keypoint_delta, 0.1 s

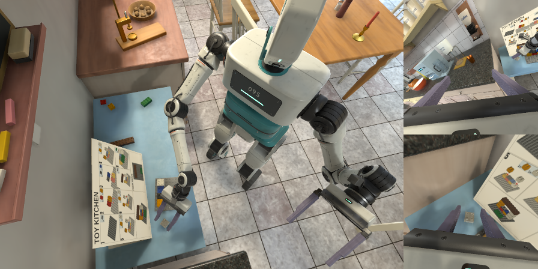R -141 1020 77, -42 71 -57, -81 -1 58, 60. L 329 671 8, -72 37 -59, -43 43 79, 128. Base. Camera 1078, 3 89 45, 100 -3 0

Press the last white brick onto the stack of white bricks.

R500507500499499501500499502 L500500500 B500500500
